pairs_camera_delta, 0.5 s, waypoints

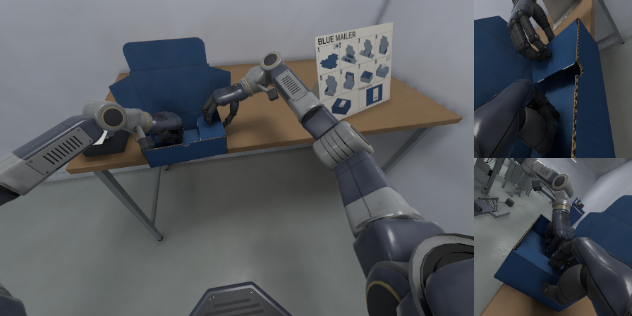R -64 -117 610, -36 70 62, -90 -7 -44, 32, tips 15 25 124, 21 71 125, 4 74 126, -13 69 122, -27 70 109. L -199 -60 630, 4 47 88, -73 62 -30, 0, tips 21 -44 81, 17 -51 125, 6 -44 74, -10 -40 66, -22 -38 60. Base. Head -8 48. Camera 1241, 0 -67 -74

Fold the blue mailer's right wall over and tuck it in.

R: position x=-1 y=+18 z=+21 rotation rx=+4.6 ry=+13.4 rz=-11.7 grip=-6 thumb thumb_x=+0 thumb_y=+4 thumb_z=-1 index index_x=+0 index_y=-2 index_z=+0 middle middle_x=+0 middle_y=-2 middle_z=+0 ring ring_x=+0 ring_y=+0 ring_z=+0 little little_x=+0 little_y=+0 little_z=+0 | L: position x=-2 y=+11 z=+8 rotation rx=-1.4 ry=-0.4 rz=+0.7 thumb thumb_x=+1 thumb_y=-1 thumb_z=+1 index index_x=+1 index_y=+0 index_z=+0 middle middle_x=+0 middle_y=+0 middle_z=+0 ring ring_x=+0 ring_y=+0 ring_z=+0 little little_x=+0 little_y=+0 little_z=+0 | base forward=+0 left=+0 turn_left=+0.0 | head pan=+0.1 tilt=+0.0
